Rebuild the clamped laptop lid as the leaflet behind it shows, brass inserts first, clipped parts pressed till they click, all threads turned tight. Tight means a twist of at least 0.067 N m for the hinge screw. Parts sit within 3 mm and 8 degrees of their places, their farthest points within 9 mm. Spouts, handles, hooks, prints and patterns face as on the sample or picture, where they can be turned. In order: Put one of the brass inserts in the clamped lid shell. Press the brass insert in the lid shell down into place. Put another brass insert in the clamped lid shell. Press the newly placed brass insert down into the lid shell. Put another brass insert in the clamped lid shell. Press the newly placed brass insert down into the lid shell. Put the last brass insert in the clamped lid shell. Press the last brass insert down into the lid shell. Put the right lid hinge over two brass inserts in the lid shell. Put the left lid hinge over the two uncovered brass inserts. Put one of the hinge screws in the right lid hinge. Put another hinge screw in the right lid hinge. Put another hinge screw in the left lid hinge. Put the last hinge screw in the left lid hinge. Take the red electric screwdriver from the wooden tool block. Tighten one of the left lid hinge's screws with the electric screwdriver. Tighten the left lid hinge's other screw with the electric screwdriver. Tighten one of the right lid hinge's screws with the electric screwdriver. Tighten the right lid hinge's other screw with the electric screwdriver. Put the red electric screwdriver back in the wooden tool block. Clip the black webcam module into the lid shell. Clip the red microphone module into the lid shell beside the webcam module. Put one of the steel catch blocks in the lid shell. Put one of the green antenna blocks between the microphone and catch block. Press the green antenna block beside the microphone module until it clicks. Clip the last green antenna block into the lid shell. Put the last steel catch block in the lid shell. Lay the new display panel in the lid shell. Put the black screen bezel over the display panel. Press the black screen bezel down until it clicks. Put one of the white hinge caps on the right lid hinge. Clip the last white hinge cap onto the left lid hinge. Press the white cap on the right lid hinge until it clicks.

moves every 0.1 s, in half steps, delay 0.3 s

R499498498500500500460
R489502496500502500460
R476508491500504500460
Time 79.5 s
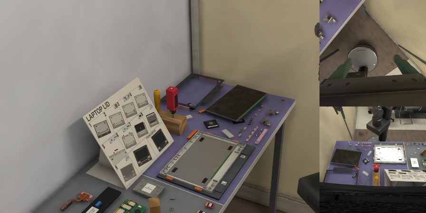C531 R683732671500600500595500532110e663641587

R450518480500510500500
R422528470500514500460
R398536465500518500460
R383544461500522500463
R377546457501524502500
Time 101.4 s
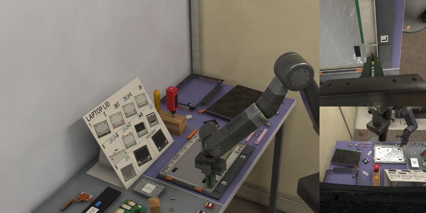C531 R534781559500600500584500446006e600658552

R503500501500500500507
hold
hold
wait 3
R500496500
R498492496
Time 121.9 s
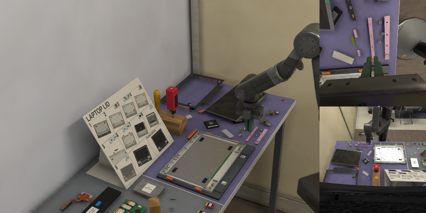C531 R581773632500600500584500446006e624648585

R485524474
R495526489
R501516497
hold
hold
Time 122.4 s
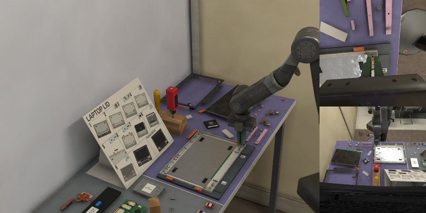C531 R573778620500600500584500446006e619649581

hold
hold
R503498501
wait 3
R502504499
R502510499
R502510499
R502506499
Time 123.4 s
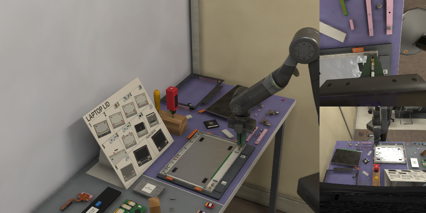C531 R573779621500600500584500446006e618649582

hold
hold
R502500499500500500507
hold
hold
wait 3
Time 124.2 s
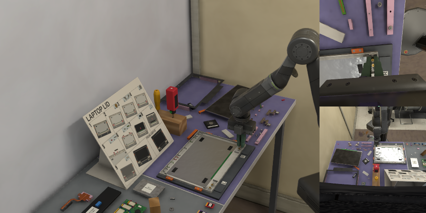C531 R573781620500600500584500446006e617650582

R502498499
R501494497
R497490497
R488492503
R484498509
R490504507
R497506503
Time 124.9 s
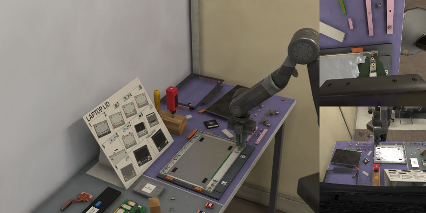C531 R573780620500600500584500446013e617650582

R502510499
R502512499
R502514499
R502518499
R502520499
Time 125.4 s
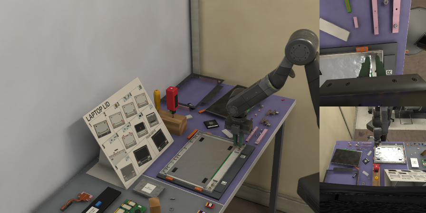C531 R570781621500600500584500446013e615651583

hold
hold
hold
hold
hold
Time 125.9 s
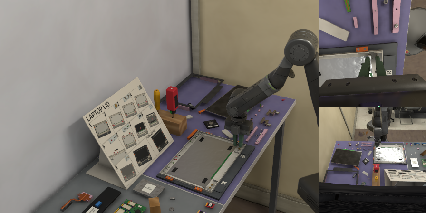C531 R570781621501600500584499446013e614651583

hold
R502518499
R502504499
R503490501501500502500
R507468506501496502500
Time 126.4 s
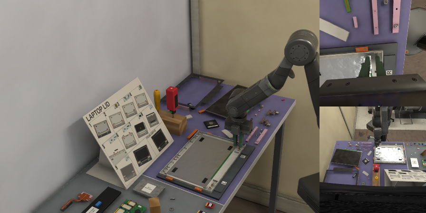C531 R570781621501600500584499446013e615651583

R515452511501488502537
R531462526501472502500
R544482542500456500500
R553494551500444500500
R557498556500440500500
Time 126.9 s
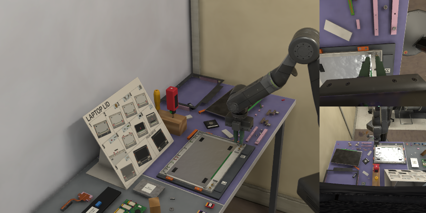C531 R572774623500600500588500452013e621648582

R558500558500438500500
R558500558500438500500
R559500557502438499500
R559498557502438499500
R559498557502438499500
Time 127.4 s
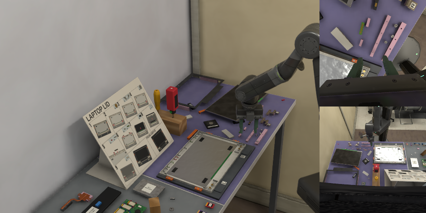C531 R588773639499600499600501508050e627647589

R558500558500438500500
R558500558499438498500
R557500556502438499500
R549502549502446499500
R540508537502458499500
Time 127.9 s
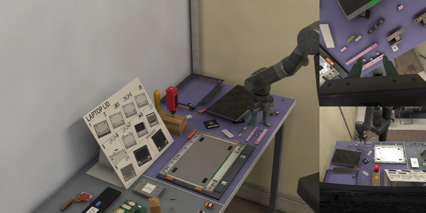C531 R602773654499600499582501557050e632649597

R525518522500474500500
R512522508500488500500
R503514501
hold
R501500497
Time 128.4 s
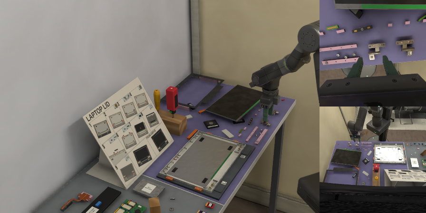C531 R612776664500600499555501584050e634651604

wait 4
R499498498
hold
hold
hold
R503510501
R503518503
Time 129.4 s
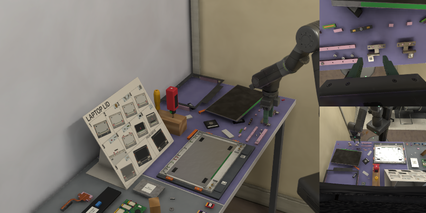C531 R612777664500600500554500584050e633651604

R503518501
R502514499
R502512499
R502510499
hold
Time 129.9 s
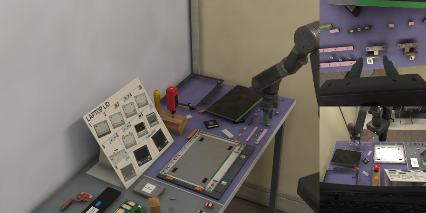C531 R613781665500600500554500584050e632653607

hold
R499498498500500500494
hold
hold
hold
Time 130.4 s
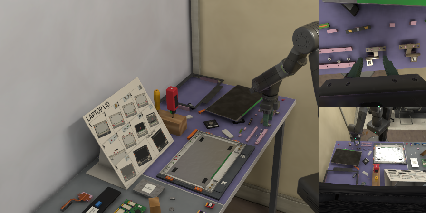C531 R613783665500600500554500584050e631653608

hold
R502498499502500499494
hold
R501500497500500500494
hold
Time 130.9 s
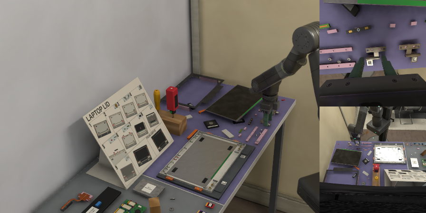C531 R612783665500600500554500584038e631653608

R501500497500500500494
hold
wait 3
R502484499
R501468497
R496456491
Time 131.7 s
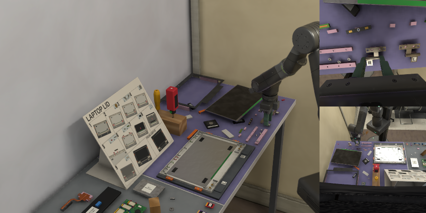C531 R612783665501600500554500584035e631653608

R489456479
R472470455
R453488431
R438498407
R428498392
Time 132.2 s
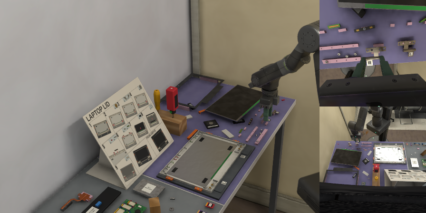C531 R609774660500600500554500584035e634649600

R424498384
R423498385
R427500390
R432502397
R446506419
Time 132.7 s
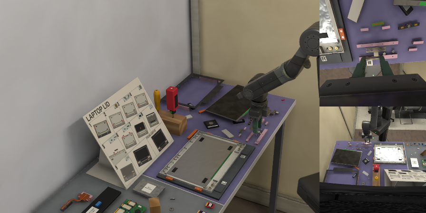C531 R590773632501600501554499584035e629646584

R462512442
R480522469
R492526486
R498518496
hold
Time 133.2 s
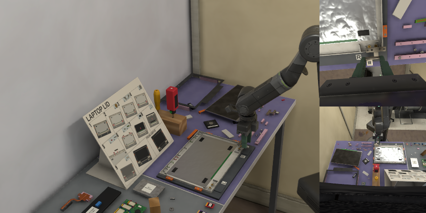C531 R577776613501600501554499584035e623646577

hold
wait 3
R503500503
hold
hold
R502498499
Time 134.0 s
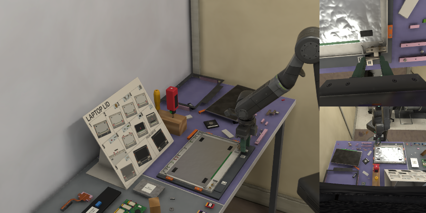C531 R576779612500600500554500584035e621647577

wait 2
R502502499
R502506499
R502510499
R503512501
R503510501
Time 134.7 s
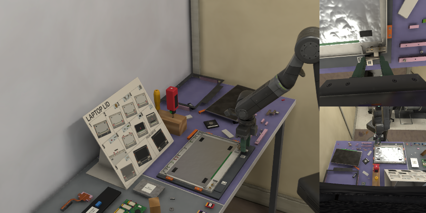C531 R577779613500600500554500584035e621647578

hold
R502500499
hold
hold
R502500499500500500512
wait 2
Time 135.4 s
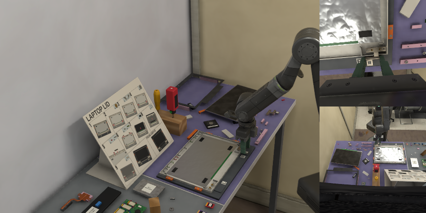C531 R577781613500600500554500584035e619648578

hold
R502496499
R502486499
R503472503
R509464511
R518464523500500500503
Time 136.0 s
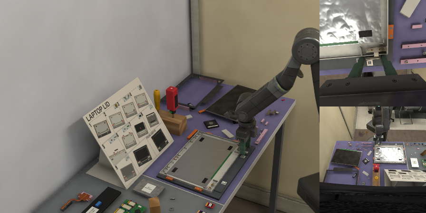C531 R577781613501600500554499584047e620648578

R532476545
R546490567
R560498590
R569498601500498500500
R574498606
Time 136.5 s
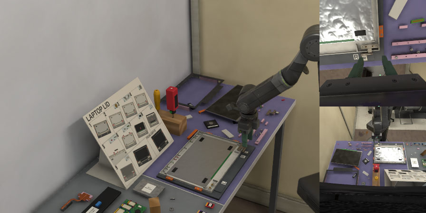C531 R582773620500600500554500584050e627645580

R576500607
R576500607
R574500607
R574500606502498499500
R574500606
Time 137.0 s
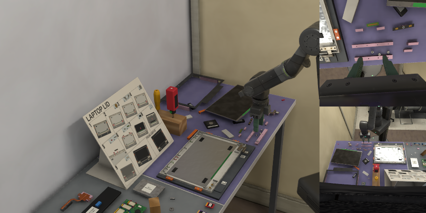C531 R600773647500600499554500584050e632647594

R569498601
R564500592
R550504570
R536510548500498500500
R517516525
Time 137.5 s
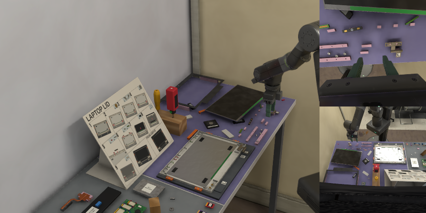C531 R620773675500600500553500585050e637653611

R507520510502500499500
R503514501
hold
hold
hold
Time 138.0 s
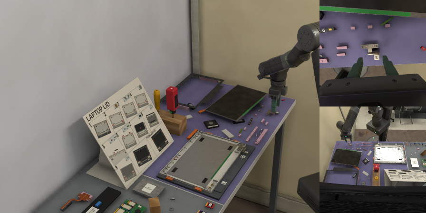C531 R626778685500600500552500585050e638657617

hold
hold
R497498499
hold
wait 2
R502508499500502500500
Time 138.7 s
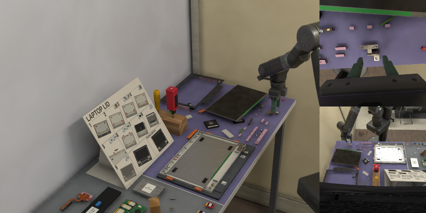C531 R626778685500600500552500585050e638657617

R501518502500504500500
R501518502500504500500
R503514501
R502512499
R501510497
hold
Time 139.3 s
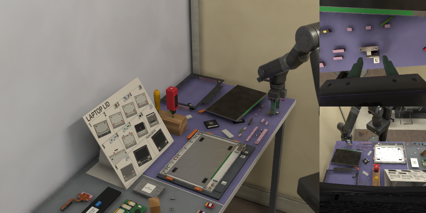C531 R626781686500600500554500584050e637658619

hold
R500498500501500502494
hold
R501500497500500500500
R501500497500500500494
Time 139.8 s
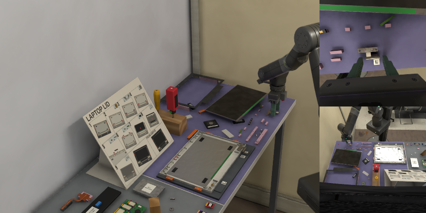C531 R626783685500600500554500584050e637659620

hold
R502498499500500500494
hold
R499498498500500500494
R499498498
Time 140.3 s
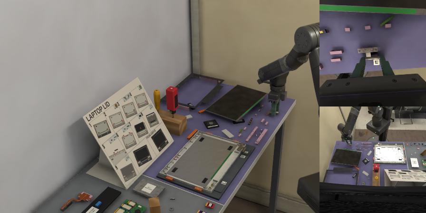C531 R626783685500600500554500584035e637659620

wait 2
R502482499
R501466497
R495456489
R486458478
R470472454
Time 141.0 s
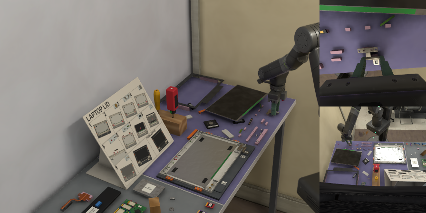C531 R626780686500600500554500584035e638657618

R454488428
R440498406
R430498393
R426498384
R425498382
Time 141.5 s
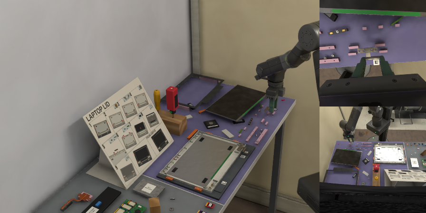C531 R618773674500600500554500584035e636651606

R424500383
R424500383
R424500383
R425498382
R424498383
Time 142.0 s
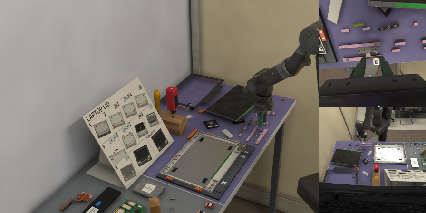C531 R596773640500600501554499584035e630646588

R424498383
R424500383
R424500383
R422500383
R423500385
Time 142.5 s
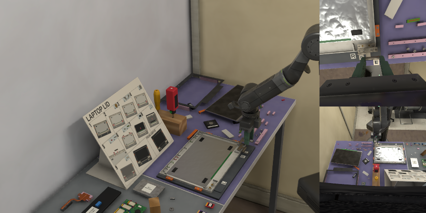C531 R577773612500600501554499584035e625645574

R424500384
R424498384
R426498388
R433500398
R446506419
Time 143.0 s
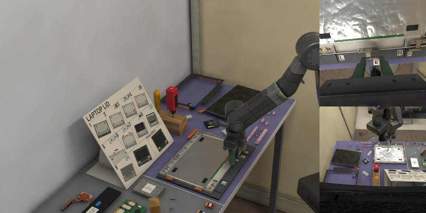C531 R556774580500600501554499584035e616648561

R460514443
R478522470
R493526488
R499518498
R500506500
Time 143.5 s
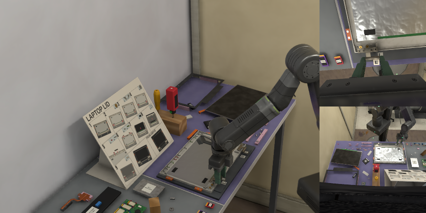C531 R542776558500600500554500584035e608653552

hold
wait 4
R503498503
hold
hold
R501500502
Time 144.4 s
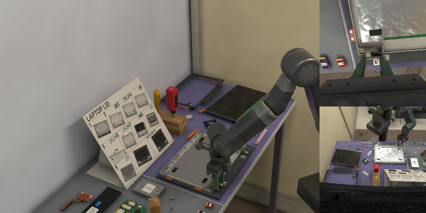C531 R541779558500600500554500584035e606654552

hold
hold
R503504501
R503508501
R502512499
R502510499
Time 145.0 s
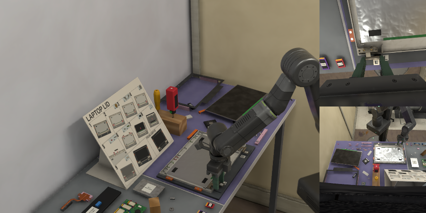C531 R541779558500600500554500584035e606654552

hold
R503500501
hold
hold
R501500502500500500512
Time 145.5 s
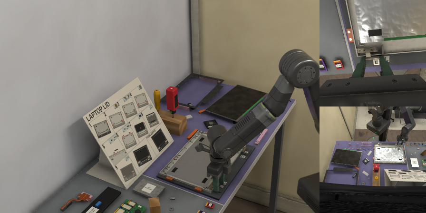C531 R541781558500600500554500584035e604655552

hold
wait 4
R502492499
R502478499
R507466506500498500500
R514462518500492500500
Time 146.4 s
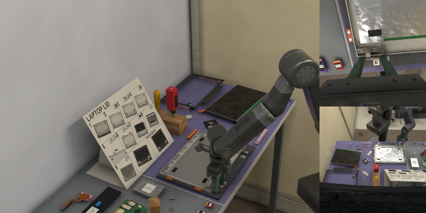C531 R541781558500600500554500584047e605655552

R527470537500482500494
R542484558500470500500
R555494579500460500500
R569498595500450500500
R577498604500446500494
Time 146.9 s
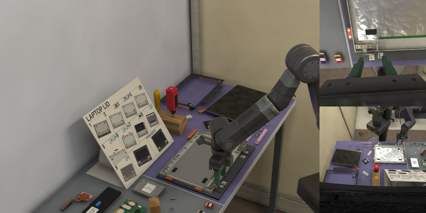C531 R545774563500600500546500589047e612650556

R579498608502444499494
R580500610502444499494
R579500608502444499494
R579500608502444499494
R579500608502442499494
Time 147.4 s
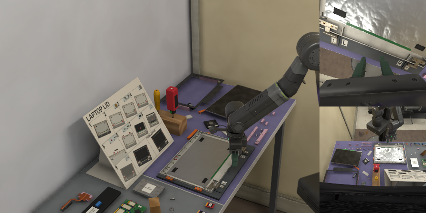C531 R564773590500600500500500600031e622645567

R575498605502444499494
R570498598502450499495
R559504581502458499500
R543510560502468499500
R527518538502480499500
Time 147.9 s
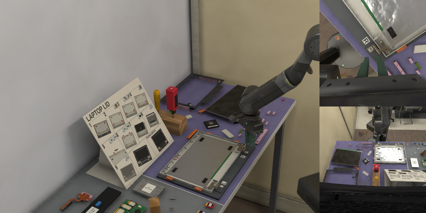C531 R585773618500600500450500587018e630644579

R514526518
R505522507500498500500
R501510502500498500500
hold
hold
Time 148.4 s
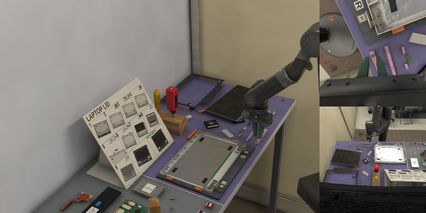C531 R593778629500600500434500575018e628646585

hold
hold
R501498497
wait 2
R502500499
hold
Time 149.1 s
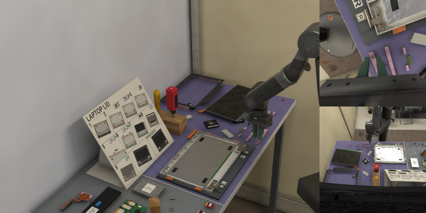C531 R593779630500600500433500574018e628646585

hold
R502508499
R502518499
R502522499
R502516499
R502508499
R502502499
